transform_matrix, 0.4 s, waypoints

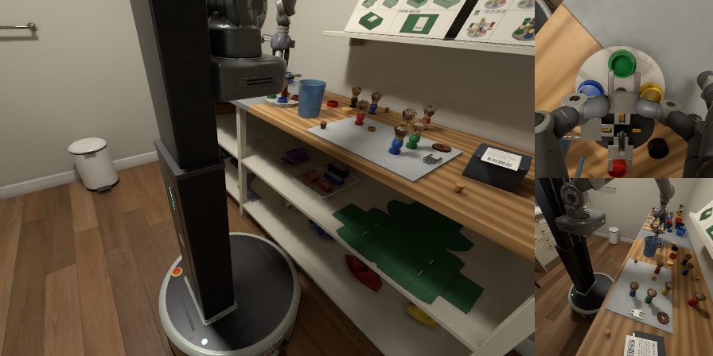R 521 466 994, -4 8 -100, 67 74 3, 28, tips 0 -27 158, 30 95 176, 0 24 160, -30 96 176. Base. Camera -251 -608 1226, 47 69 -55, 84 -55 3
matrix: -0.738 0.673 -0.041 0.521 0.669 0.739 0.076 0.466 0.081 0.028 -0.996 0.994; gripper: 0.028; thumb: 0.000 -0.027 0.158; index: 0.030 0.095 0.176; middle: 0.000 0.024 0.160; ring: -0.030 0.096 0.176
base: 0.000 0.000 0.000

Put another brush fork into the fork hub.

matrix: -0.738 0.673 -0.042 0.521 0.669 0.739 0.075 0.466 0.082 0.027 -0.996 0.998; gripper: 0.038; thumb: 0.000 -0.032 0.158; index: 0.030 0.111 0.168; middle: 0.000 0.029 0.160; ring: -0.030 0.112 0.167
